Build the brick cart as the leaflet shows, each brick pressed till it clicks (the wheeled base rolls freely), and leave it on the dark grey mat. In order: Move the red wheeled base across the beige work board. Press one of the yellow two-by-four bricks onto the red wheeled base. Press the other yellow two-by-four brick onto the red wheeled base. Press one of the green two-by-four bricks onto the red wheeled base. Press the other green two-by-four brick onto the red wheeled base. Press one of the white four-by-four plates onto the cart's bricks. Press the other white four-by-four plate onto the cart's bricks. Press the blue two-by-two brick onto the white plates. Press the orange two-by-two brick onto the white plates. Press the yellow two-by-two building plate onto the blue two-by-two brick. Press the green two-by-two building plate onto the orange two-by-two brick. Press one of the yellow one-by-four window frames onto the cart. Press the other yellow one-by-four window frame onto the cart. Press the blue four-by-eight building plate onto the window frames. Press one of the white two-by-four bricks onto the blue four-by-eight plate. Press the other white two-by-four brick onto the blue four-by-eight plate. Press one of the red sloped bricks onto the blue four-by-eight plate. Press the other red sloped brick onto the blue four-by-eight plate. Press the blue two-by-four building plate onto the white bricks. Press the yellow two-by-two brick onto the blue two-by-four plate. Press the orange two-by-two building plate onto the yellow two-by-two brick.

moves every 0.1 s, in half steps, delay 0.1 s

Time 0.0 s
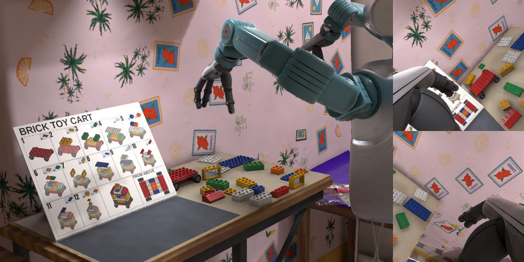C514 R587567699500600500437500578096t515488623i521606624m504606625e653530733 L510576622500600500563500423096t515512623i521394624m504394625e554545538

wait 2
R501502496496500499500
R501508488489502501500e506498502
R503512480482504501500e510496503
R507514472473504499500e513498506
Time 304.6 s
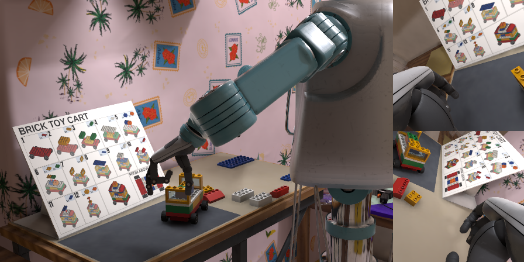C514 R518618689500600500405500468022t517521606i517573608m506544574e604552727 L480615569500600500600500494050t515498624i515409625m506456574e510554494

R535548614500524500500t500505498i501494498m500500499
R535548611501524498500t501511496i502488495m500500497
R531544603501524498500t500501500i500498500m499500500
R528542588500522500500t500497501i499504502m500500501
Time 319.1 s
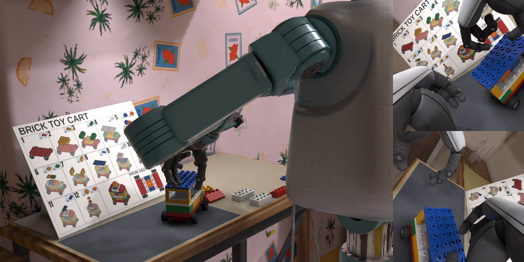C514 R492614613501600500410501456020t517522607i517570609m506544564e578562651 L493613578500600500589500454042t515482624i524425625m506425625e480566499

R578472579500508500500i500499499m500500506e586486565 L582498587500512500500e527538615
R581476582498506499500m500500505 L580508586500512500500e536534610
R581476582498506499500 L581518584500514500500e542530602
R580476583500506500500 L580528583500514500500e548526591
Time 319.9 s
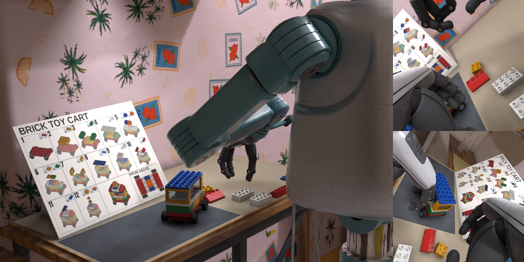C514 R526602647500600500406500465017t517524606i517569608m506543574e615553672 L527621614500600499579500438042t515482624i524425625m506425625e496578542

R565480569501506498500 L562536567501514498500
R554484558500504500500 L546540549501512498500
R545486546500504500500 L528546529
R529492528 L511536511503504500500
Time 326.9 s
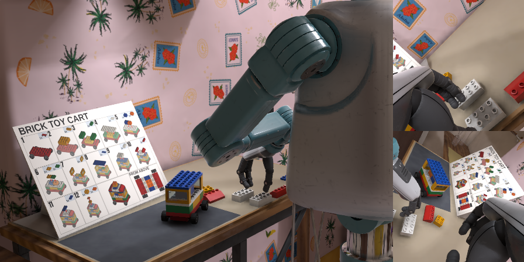C514 R541598663500600500405500469017t517524606i517569608m506543574e635547674 L537633625500600501574500432042t515482624i524425625m506425625e509581553

L486500486
hold
hold
L500472500
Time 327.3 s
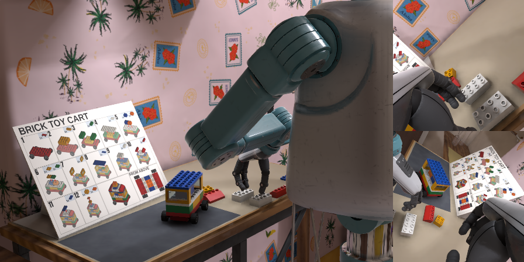C514 R541598663500600500405500469017t517524606i517569608m506543574e635547674 L535633623500600501574500432042t515482624i524425625m506425625e506582549

L500442500e487482513
L500424500e484474518
L501420498e487474520
L501426498e491476521
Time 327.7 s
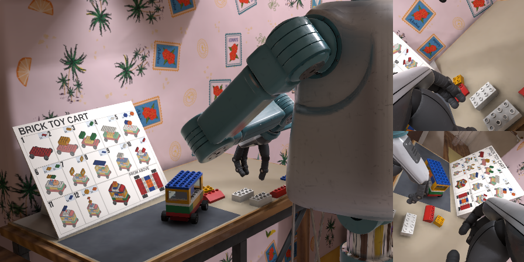C514 R541598663500600500405500469017t517524606i517569608m506543574e635547674 L535621623500600501574501432042t515482624i524425625m506425625e503579551

L500442500
L500466500
hold
hold
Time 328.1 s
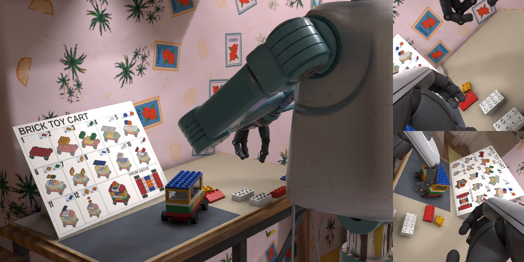C514 R541598663500600500405500469017t517524606i517569608m506543574e635547674 L535610622500600501574500432042t515482624i524425625m506425625e502575554

hold
L509528512
L517558521
L523576523
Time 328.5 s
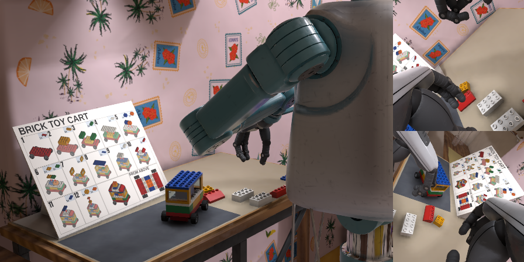C514 R541598663500600500405500469017t517524606i517569608m506543574e635547674 L536614624500600500574500432042t515482624i524425625m506425625e503575555

L523578523500500500500
L515574517e528516504
L508562509500500500500e517510501
L502536504
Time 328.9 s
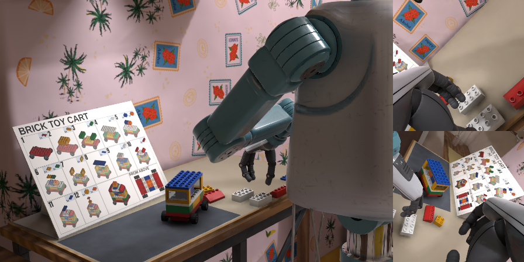C514 R541598663500600500405500469017t517524606i517569608m506543574e635547674 L540630628500600499574500433042t515482624i524425625m506425625e510580556

hold
hold
hold
L490500487
L479500475
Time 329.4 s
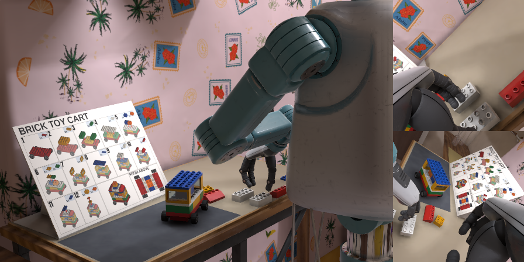C514 R541598663500600500405500469017t517524606i517569608m506543574e635547674 L540633628500600500574500433042t515482624i524425625m506425625e511581555

L475500470
L479500475
L488500486
hold
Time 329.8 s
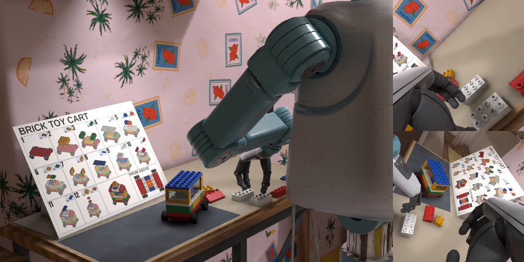C514 R541598663500600500405500469017t517524606i517569608m506543574e635547674 L535633623500600500574500433042t515482624i524425625m506425625e506582550

L498500499
hold
L500500500
L500484500
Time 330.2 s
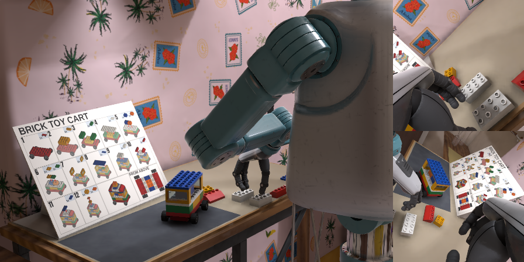C514 R541598663500600500405500469017t517524606i517569608m506543574e635547674 L535633622500600500574500433042t515482624i524425625m506425625e505582549

L500458500
L500434500e484478513
L500422500e484472518
L499422502e488474519
